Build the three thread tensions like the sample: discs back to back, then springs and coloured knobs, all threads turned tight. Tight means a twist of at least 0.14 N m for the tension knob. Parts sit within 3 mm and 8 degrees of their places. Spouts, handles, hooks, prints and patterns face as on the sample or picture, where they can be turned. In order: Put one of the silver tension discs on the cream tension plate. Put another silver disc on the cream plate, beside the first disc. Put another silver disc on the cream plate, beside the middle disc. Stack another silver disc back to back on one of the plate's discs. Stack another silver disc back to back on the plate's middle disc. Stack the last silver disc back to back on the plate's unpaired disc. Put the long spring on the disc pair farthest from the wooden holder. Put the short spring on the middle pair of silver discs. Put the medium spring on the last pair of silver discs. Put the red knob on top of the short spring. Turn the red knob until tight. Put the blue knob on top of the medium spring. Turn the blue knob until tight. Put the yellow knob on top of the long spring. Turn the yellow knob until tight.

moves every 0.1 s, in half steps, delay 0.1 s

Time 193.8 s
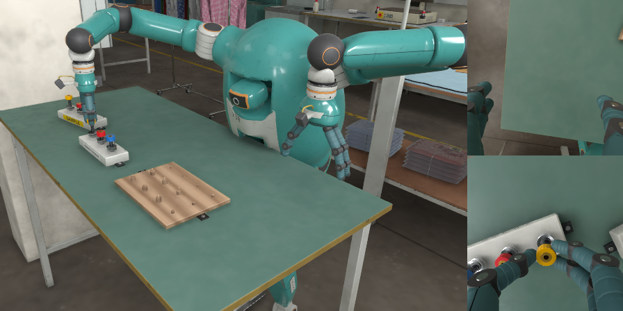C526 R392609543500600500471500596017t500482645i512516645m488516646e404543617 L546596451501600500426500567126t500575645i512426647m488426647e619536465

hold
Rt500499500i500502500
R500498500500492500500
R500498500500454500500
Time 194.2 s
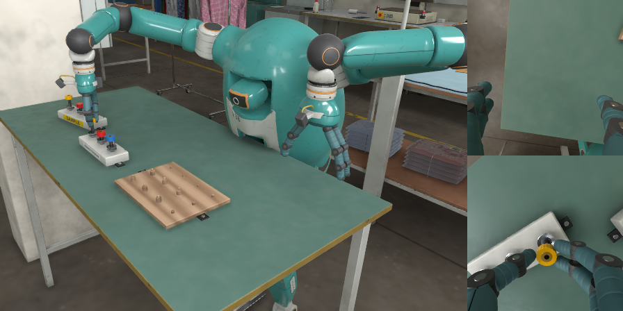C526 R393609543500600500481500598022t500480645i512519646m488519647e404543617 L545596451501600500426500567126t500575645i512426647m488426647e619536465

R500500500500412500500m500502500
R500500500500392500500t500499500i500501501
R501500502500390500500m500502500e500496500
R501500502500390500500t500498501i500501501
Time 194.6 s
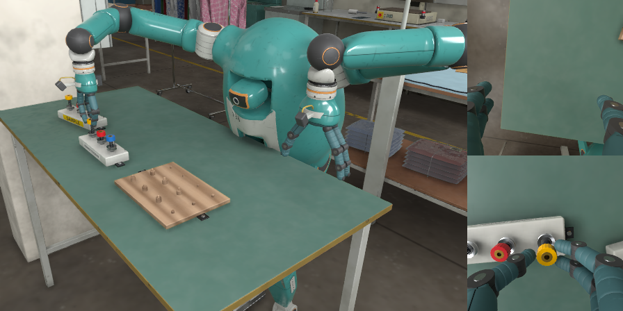C526 R393609543500600500432500574023t500480645i512520646m488520647e404544617 L545596451501600500426500567126t500575645i512426647m488426647e619536465

R501498502500390500500
R500500503500388500500
R500500503500390500500
R498500501499390498500
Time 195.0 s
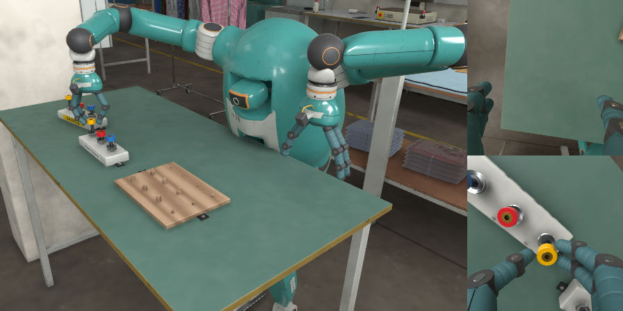C526 R393609543500600501400500500026t500478646i512521647m488521647e404544617 L545596451501600500426500567126t500575645i512426647m488426647e619536465

R498500501500390500500e500498500
R498500501498388501500
R498500501498390501500
R498500501500388500500
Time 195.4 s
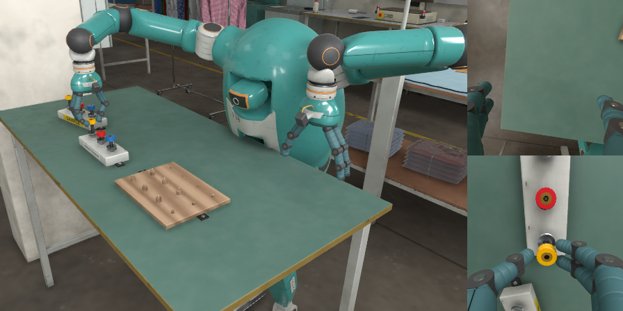C526 R393609543500600500433500426026t500477646i512521647m488521647e404545617 L545596451501600500426500567126t500575645i512426647m488426647e619536465

R497500500500390500500
R497500500500388500500e499500496
R499500498500390500500
R499498498500390500500
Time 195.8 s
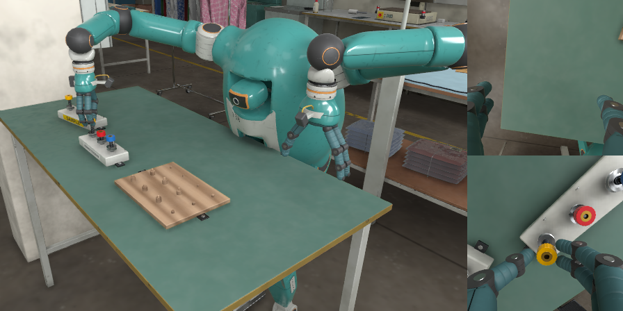C526 R392609544500600500510500400026t500477646i512521647m488521647e403546617 L545596451501600500426500567126t500575645i512426647m488426647e619536465

R499500498500388500500
R499500498498388501500e500500500
R499500498498388501500
R499500498500390500500
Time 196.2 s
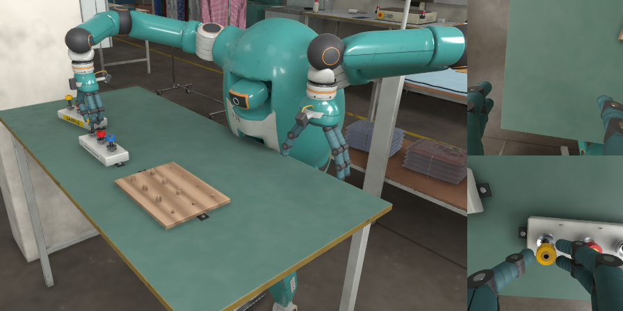C526 R392609543500600500581500441026t500477646i512521647m488521647e403546617 L545596451501600500426500567126t500575645i512426647m488426647e619536465

R500502497500390500500
R500500497500390500500e500498500
R502500499498390501500
R502498499498388501500
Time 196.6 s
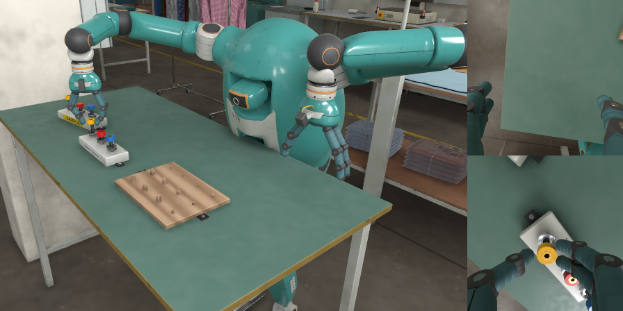C526 R392609543500600500598500519026t500477646i512521647m488521647e403547617 L545597451501600500426500567126t500575645i512426647m488426647e619536465

R500500500500388500500t500503500i500497500m500497500
R502500499500388500500t500504498i500497499m500497499
R502500499500404500500t500504500i500497500m500497500e500500500
R500500500500482500500t500505500i500495500m500495500
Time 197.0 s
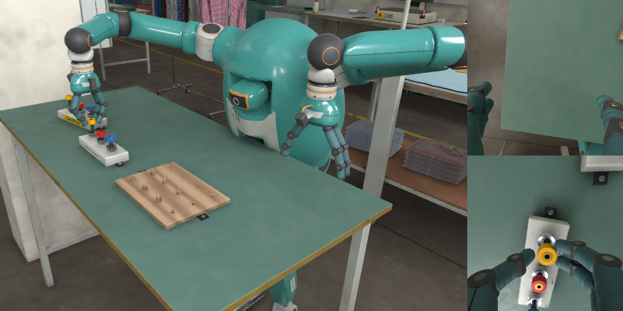C526 R392609543501600500552500586023t500479645i512519647m488519646e403548617 L545596451501600500426500567126t500575645i512426647m488426647e619536465

R498500501500566500500
R498500501500602500500t500505500i500501500m500495500
R498500501500608500500t500504498i500497499m500497499e501492502
R498502501500610500500t500509496i500493497m500494497
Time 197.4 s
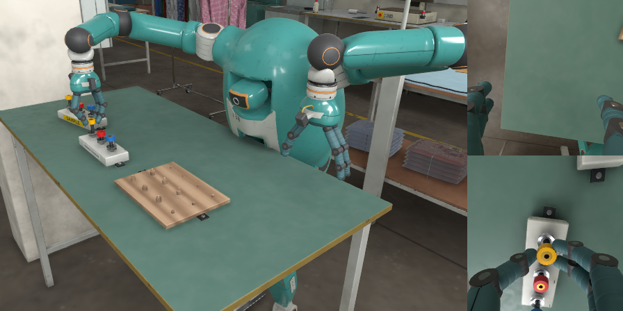C526 R392609543500600500572500570018t500482646i512517647m488517647e403548617 L546596451501600500426500567126t500575645i512426647m488426647e619536465

R498500501500612500500t500510495i500490496m500492496
R498500501502612499500t500508497i500493498m500494498
R501500502502610499500t500509497i500493498m500493498
R501500502500610500500t500509496i500492497m500492497e502490499
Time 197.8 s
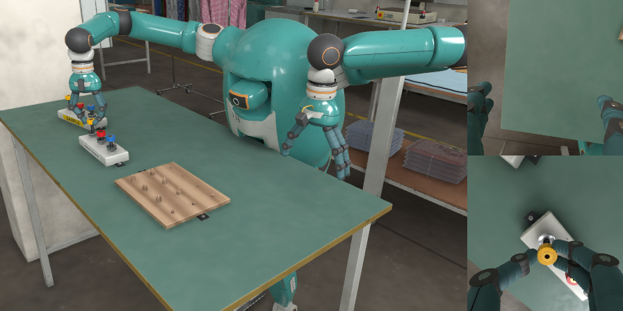C526 R392609543500600500600500494016t500484645i512517646m488517646e403547617 L545596451501600500426501567126t500575645i512426647m488426647e619536465

R501500502500612500500
R501500502500612500500
R503500500502612499500t500510496
R503500500502610499500t500511496
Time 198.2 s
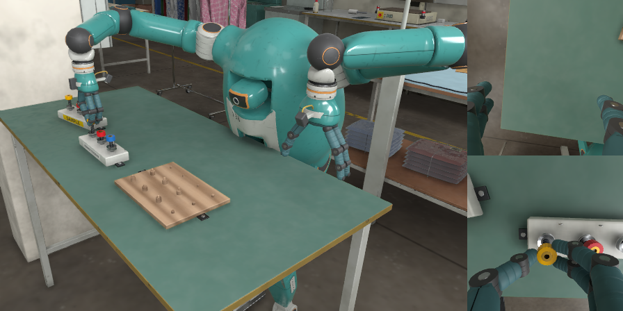C526 R392609543499600500563500422016t500483645i512516646m488516646e403546617 L546596451501600500426500567126t500575645i512426647m488426647e619536465

R503500500500612500500t500512495i500492497m500492497e500494497
R503498500500612500500t500510496i500493498m500493498
R502498499500612500500t500509497i500494498m500494498
R502500499500612500500t500510496i500493498m500493498
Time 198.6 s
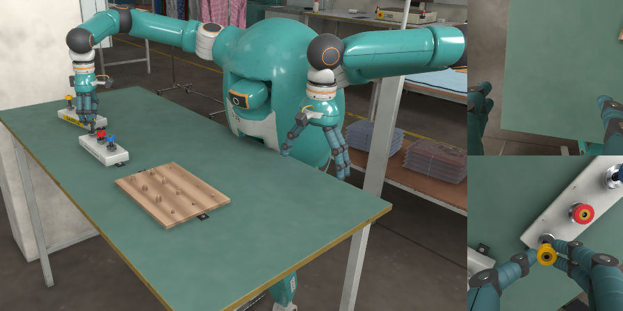C526 R392609544500600500484500401016t500483645i512516646m488516646e403545617 L545596451501600500426500567126t500575645i512426647m488426647e619536465

R502500499500612500500t500511495i500492497m500492497e500494497
R502500499500610500500t500512495
R500500497500612500500
R500500497500612500500t500510497i500493498m500493498
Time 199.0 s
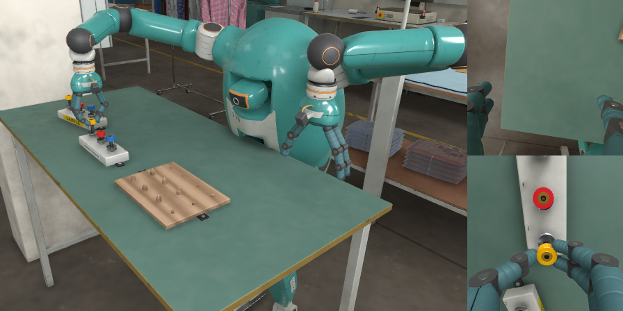C526 R393609543500600501416500445016t500484645i512516646m488516646e403545617 L545596451501600500426501567126t500575645i512426647m488426647e619536465

R500498497500612500500t500508497i500494498m500494498e500494497
R500500497500610500500t500510497i500493498m500493498
R500500497500610500500t500511495i500492497m500492497
R499500498500610500500t500512495m500491497
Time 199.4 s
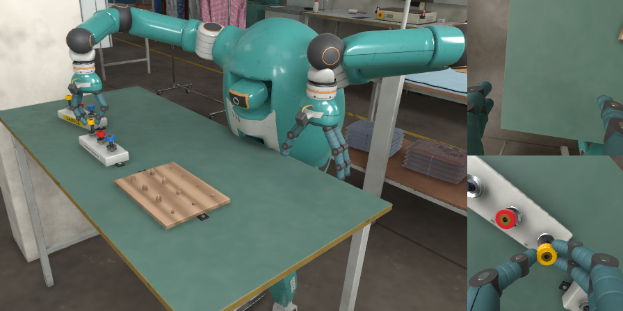C526 R393609543500600500403500526016t500483645i512516646m488516646e404544617 L545596451501600500426500567126t500575645i512426647m488426647e619536465

R499500498500612500500t500509497i500493498m500493498e500492497
R499500498500612500500t500503499i500498499m500498499
R499500498499604498500t500499500i500501500m500501500
R499500498499564498500t500498500i500502500m500502500
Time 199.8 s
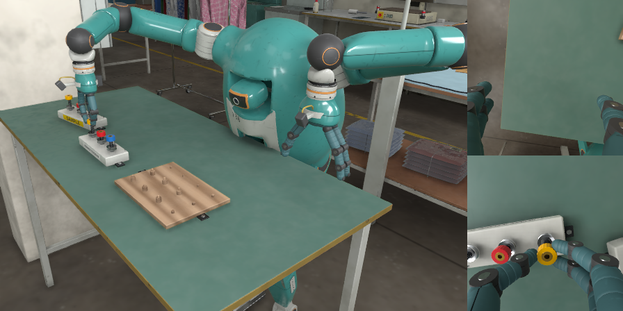C526 R393609543500600500454500589016t500483645i512517646m488517646e404543616 L546597451501600500426500567126t500575645i512426647m488426647e619536465

R499500498500522500500t500496500i500503500m500503500
R500500500
hold
R500500500500492500500
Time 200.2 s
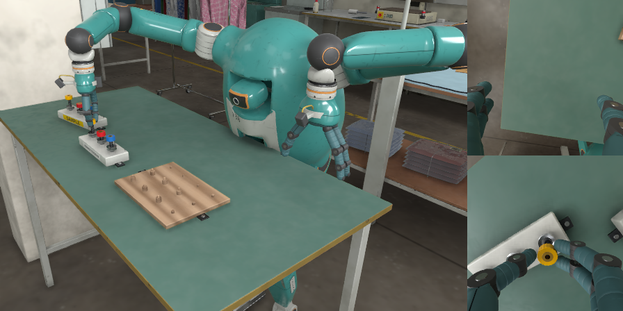C526 R392609542500600500481500598023t500480645i512520646m488520646e404543616 L545596451501600500426500567126t500575645i512426647m488426647e619536465

R500500500500454500500t500499500
R501500502500412500500i500501500m500501500
R501500502500392500500t500499500e500498500
R501500502500390500500
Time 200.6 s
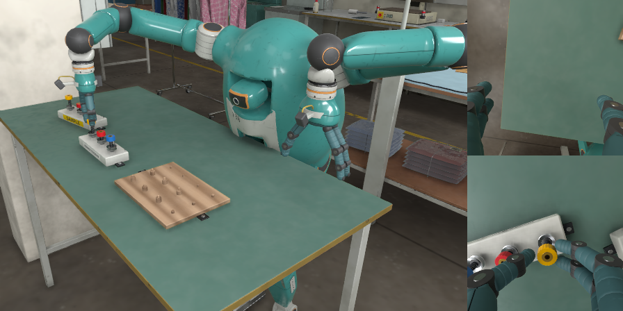C526 R392609542500600500449500586025t500479645i512520646m488520646e404544617 L545596451501600500426500567126t500575645i512426647m488426647e619536465

R501500502500388500500
R502502503500388500500
R501500502498388501500
R500500503498390501500e501498504
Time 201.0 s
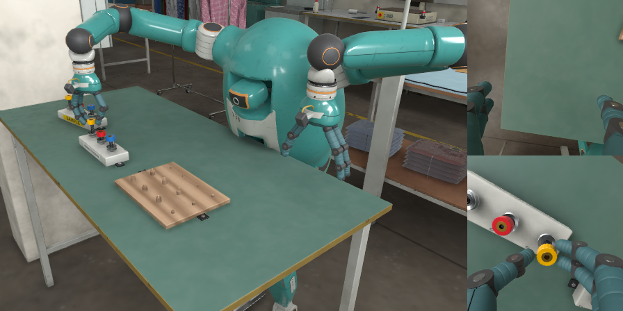C526 R393609543500600500402500520026t500478645i512521646m488521646e403544617 L545596451501600500426500567126t500575645i512426647m488426647e619536465

R500500503500390500500
R498498501500388500500
R498500501500390500500
R498500501498390501500
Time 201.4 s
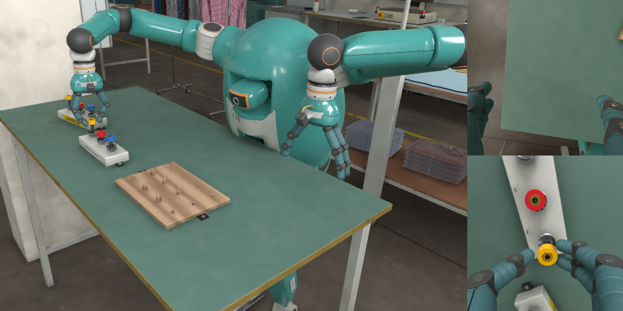C526 R393609543500600500419500441026t500478645i512521646m488521646e403545617 L546596451501600500426500567126t500575645i512426647m488426647e619536465

R498502501498390501500e501498504
R497500500500388500500
R497498500500388500500
R497500500500390500500
